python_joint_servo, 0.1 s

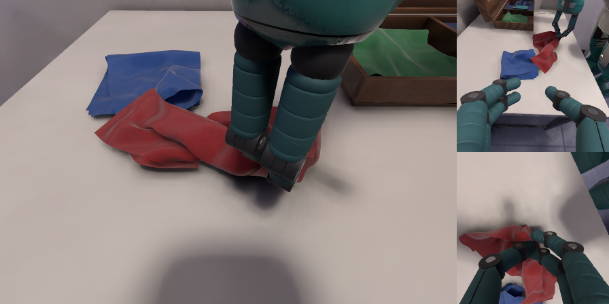R joints 115 39 -105 127 92 -57 -40, 292 -37 52, 1 1 -100, -83 55 0, 0, tips 0 -5 145, 12 5 148, -12 -5 142. L joints 57 91 -59 93 153 -70 -2, 417 299 148, -2 -82 -58, -100 2 1, 34, tips 0 26 146, 12 -25 146, -12 -25 147. Torso joints 481. Base. Head 0 49. Camera 186 0 172, 66 0 -75, 0 -100 0
right.servo_j([2.012, 0.689, -1.832, 2.218, 1.612, -1.003, -0.699])
right.gripper.move(0.000)
right.move_thumb(0.000, -0.005, 0.145)
right.move_index(0.012, 0.005, 0.148)
right.move_middle(-0.012, -0.005, 0.142)
left.servo_j([0.998, 1.591, -1.029, 1.624, 2.663, -1.223, -0.038])
left.gripper.move(0.034)
left.move_thumb(0.000, 0.026, 0.146)
left.move_index(0.012, -0.025, 0.146)
left.move_middle(-0.012, -0.025, 0.147)
torso.move(0.481)
base.move(0.000, 0.000, 0.000)
head.move(0.002, 0.849)

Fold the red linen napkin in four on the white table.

right.servo_j([2.038, 0.699, -1.799, 2.202, 1.673, -1.027, -0.681])
right.move_thumb(0.000, 0.018, 0.131)
right.move_index(0.012, -0.016, 0.136)
right.move_middle(-0.012, -0.013, 0.137)
left.gripper.move(0.035)
left.move_index(0.012, -0.026, 0.146)
